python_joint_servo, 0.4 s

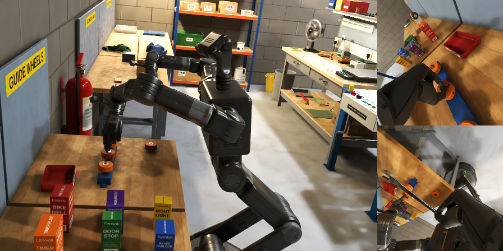R joints 58 100 -46 105 -30 86 -82, 338 -333 224, -1 100 0, 0 0 -100, 0, tips 16 39 123, 17 50 125, 6 45 63, -10 43 56, -22 42 51. L joints 120 2 -118 84 101 -101 155, 492 55 83, 1 0 -100, -13 -99 0, 6, tips 14 -31 124, 16 -60 127, 7 -45 63, -10 -43 55, -22 -42 51. Torso joints 214. Base. Camera 372 1544 782, -12 -92 -36, -99 9 10
right.servo_j([1.019, 1.739, -0.795, 1.837, -0.528, 1.508, -1.424])
right.gripper.move(0.000)
right.move_thumb(0.016, 0.039, 0.123)
right.move_index(0.017, 0.050, 0.125)
right.move_middle(0.006, 0.045, 0.063)
right.move_ring(-0.010, 0.043, 0.056)
right.move_little(-0.022, 0.042, 0.051)
left.servo_j([2.088, 0.036, -2.065, 1.472, 1.766, -1.756, 2.709])
left.gripper.move(0.006)
left.move_thumb(0.014, -0.031, 0.124)
left.move_index(0.016, -0.060, 0.127)
left.move_middle(0.007, -0.045, 0.063)
left.move_ring(-0.010, -0.043, 0.055)
left.move_little(-0.022, -0.042, 0.051)
torso.move(0.214)
base.move(0.000, 0.000, 0.000)

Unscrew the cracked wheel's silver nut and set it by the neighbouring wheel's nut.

right.servo_j([1.020, 1.739, -0.795, 1.838, -0.529, 1.507, -1.424])
right.move_thumb(0.018, 0.068, 0.108)
right.move_index(0.023, 0.020, 0.108)
right.move_middle(0.006, 0.044, 0.063)
right.move_ring(-0.010, 0.042, 0.056)
left.servo_j([2.149, 0.259, -2.053, 1.884, 1.322, -1.428, 2.144])
left.gripper.move(0.013)
left.move_thumb(0.015, -0.028, 0.124)
left.move_index(0.015, -0.067, 0.125)
left.move_middle(0.007, -0.044, 0.071)
left.move_ring(-0.010, -0.041, 0.063)
left.move_little(-0.022, -0.040, 0.055)
